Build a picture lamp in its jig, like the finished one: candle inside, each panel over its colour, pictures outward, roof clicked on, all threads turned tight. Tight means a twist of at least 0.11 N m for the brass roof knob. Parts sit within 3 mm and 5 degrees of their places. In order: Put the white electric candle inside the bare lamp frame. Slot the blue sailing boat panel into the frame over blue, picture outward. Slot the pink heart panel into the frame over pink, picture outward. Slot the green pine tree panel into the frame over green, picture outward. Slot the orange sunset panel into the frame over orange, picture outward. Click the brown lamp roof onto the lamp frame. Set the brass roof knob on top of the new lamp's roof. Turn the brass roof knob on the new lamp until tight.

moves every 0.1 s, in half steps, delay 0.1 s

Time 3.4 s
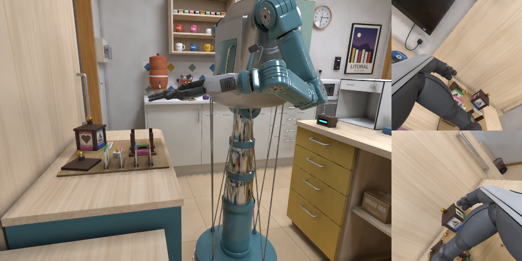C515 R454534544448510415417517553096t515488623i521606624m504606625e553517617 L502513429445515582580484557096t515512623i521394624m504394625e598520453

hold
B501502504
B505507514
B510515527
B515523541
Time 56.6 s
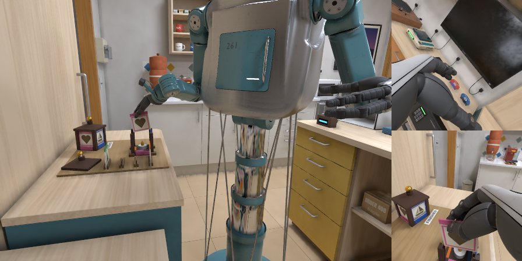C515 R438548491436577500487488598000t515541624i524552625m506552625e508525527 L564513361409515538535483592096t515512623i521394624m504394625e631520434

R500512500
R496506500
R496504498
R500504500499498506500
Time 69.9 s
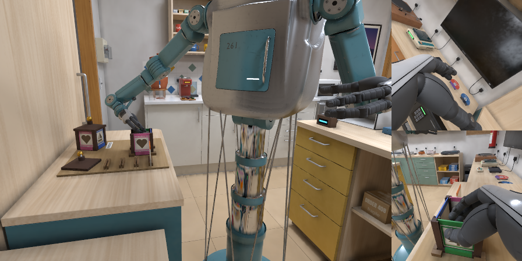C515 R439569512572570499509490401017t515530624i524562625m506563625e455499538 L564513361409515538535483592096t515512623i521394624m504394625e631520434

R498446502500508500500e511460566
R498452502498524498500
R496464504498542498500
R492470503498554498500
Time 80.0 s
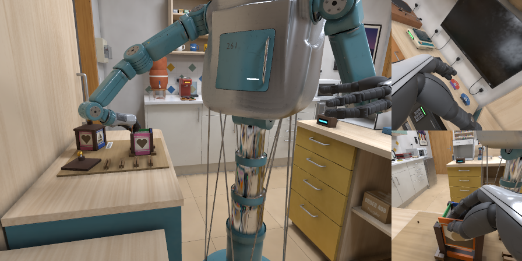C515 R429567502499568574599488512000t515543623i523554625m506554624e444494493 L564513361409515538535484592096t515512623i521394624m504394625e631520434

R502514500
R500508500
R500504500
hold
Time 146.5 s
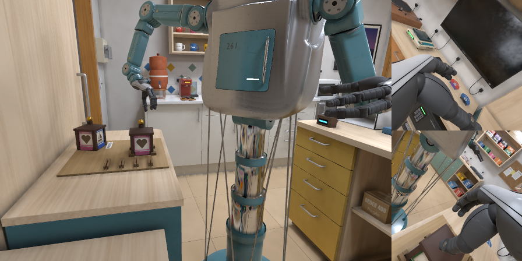C515 R449542519520594472556466425059t515510624i524584625m507584625e447440552 L564513361409515538535483592096t515512623i521394624m504394625e631520434

R548474590459500469500
R546476588461498469500
R542480573467498474500
R534486556474498479500
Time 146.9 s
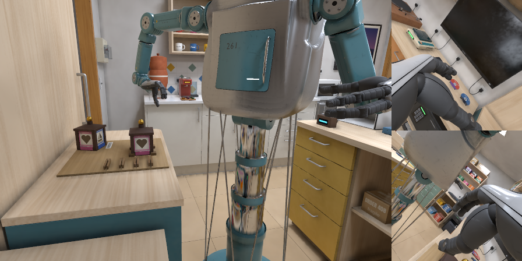C515 R459536535537577448547436439060t515509624i524584625m507584625e447452554 L564513361409515538535483592096t515512623i521394624m504394625e631520434

R520492533485498486500
hold
hold
R500500500
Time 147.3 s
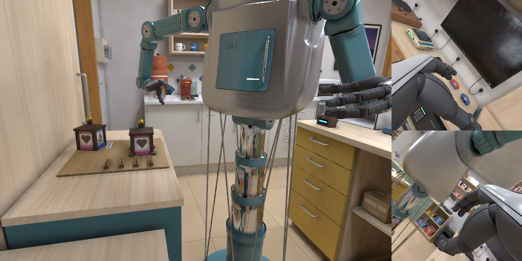C515 R462534539542571443543429444060t515509624i524584625m507584625e448456555 L564513361409515538535483592096t515512623i521394624m504394625e631520434

hold
hold
hold
hold
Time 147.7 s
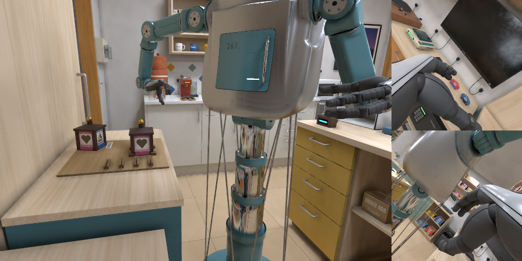C515 R462534539542571443543429444060t515509624i524584625m507584625e448456555 L564513361409515538535483592096t515512623i521394624m504394625e631520434

hold
hold
hold
hold
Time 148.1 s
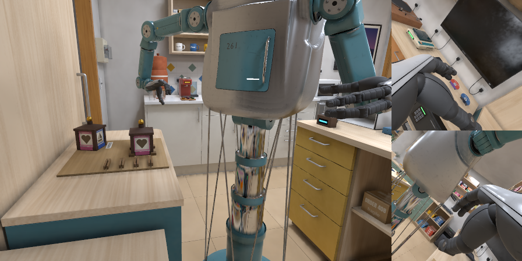C515 R462534539542571443543429444060t515509624i524584625m507584625e448456555 L564513361409515538535483592096t515512623i521394624m504394625e631520434

done
